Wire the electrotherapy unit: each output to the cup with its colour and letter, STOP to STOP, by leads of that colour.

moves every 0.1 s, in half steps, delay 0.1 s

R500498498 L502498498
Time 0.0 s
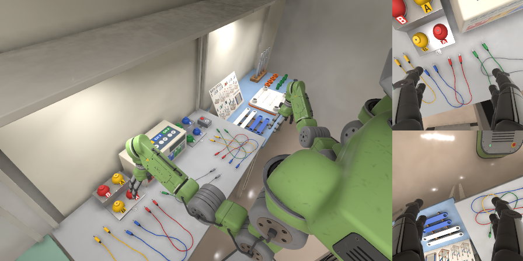C543 R636700479500600500416500446126t518426647i518574647m482574647r482426647e634653403 L453700371500600500584500555126t518574647i518426647m482426647r482574647e513652324

B502501505
B506504517
B512508534
L494504499 B518512549
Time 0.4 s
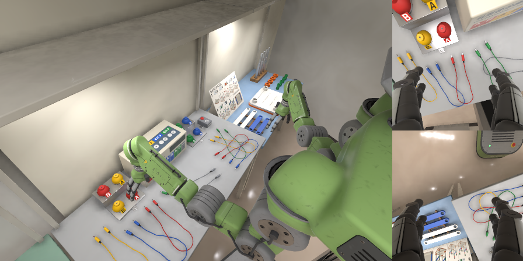C543 R626700482499600500419499442126t518426647i518574647m482574647r482426647e626652406 L449699364499600500581501559126t518574647i518426647m482426647r482574647e510652321

B522515561
B523517566
B523517567
R505496493 B522516564
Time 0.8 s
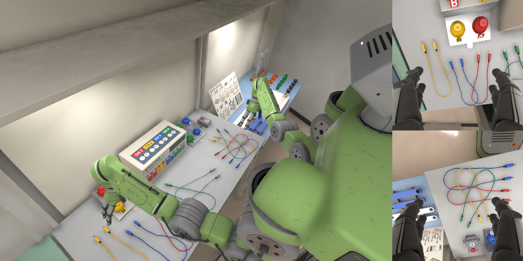C543 R584701487500600499430500429126t518426647i518574647m482574647r482426647e603652412 L430701342500600500570500571126t518574647i518426647m482426647r482574647e500652311

B520513556
B515510543
B509506527
hold
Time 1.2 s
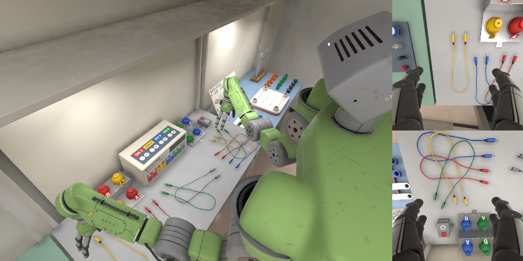C543 R547700485501600500442500419126t518426647i518574647m482574647r482426647e574653414 L417701317500600500558500582126t518574647i518426647m482426647r482574647e491652296

hold
hold
hold
hold
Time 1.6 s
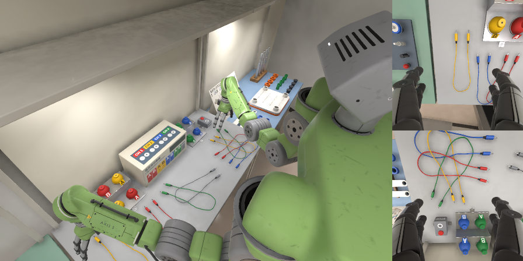C543 R548700485500600500442500419126t518426647i518574647m482574647r482426647e574653414 L419700317500600500558500582126t518574647i518426647m482426647r482574647e491652296

hold
L498502496
hold
hold
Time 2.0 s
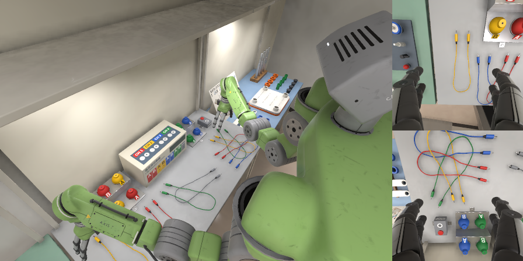C543 R547701485500600500442500418126t518426647i518574647m482574647r482426647e574653414 L418700317500600500558500582126t518574647i518426647m482426647r482574647e491652297

hold
hold
hold
hold
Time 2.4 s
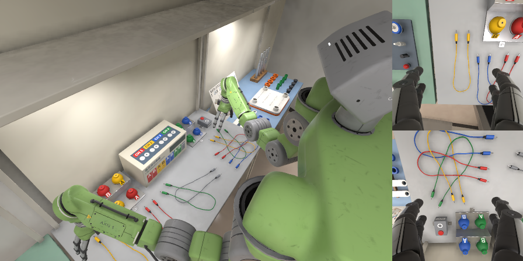C543 R548700485500600500442500418126t518426647i518574647m482574647r482426647e574653414 L418700317500600500558500582126t518574647i518426647m482426647r482574647e491652296

hold
hold
hold
hold
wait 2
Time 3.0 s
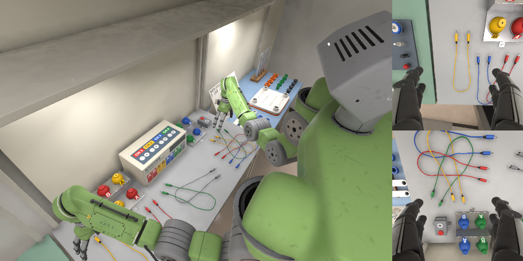C543 R548700485500600500442500418126t518426647i518574647m482574647r482426647e574653414 L418700317500600500558500582126t518574647i518426647m482426647r482574647e491652296

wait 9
R508502497t500503500i500497500m500497500r500503500 Lt500497500i500504500m500504500r500496500
R516506496t500509500i500491500m500491500r500509500 Lt500491500i500509500m500509500r500491500
R520508496t500512500i500488500m500488500r500512500 Lt500488500i500512500m500512500r500488500
R522510495t500511500i500489500m500489500r500511500 Lt500489500i500511500m500511500r500489500
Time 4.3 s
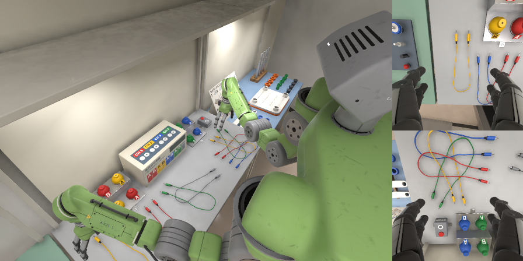C543 R550701485500600500442500418120t518432647i518568647m482568647r482432647e574653414 L418700317500600500558500582120t518568647i518432647m482432647r482568647e491652296

R525514493500502498500t500508500i500489500m500489500r500511500 Lt500492500i500511500m500511500r500489500
R531516492t500506500i500489500m500489500r500511500 Lt500494500i500511500m500511500r500489500
R538518494498504496500t500505500i500489500m500489500r500511500 Lt500495500i500511500m500511500r500489500
R541522491498504496500t500505500i500489500m500489500r500511500 Lt500495500i500511500m500511500r500489500
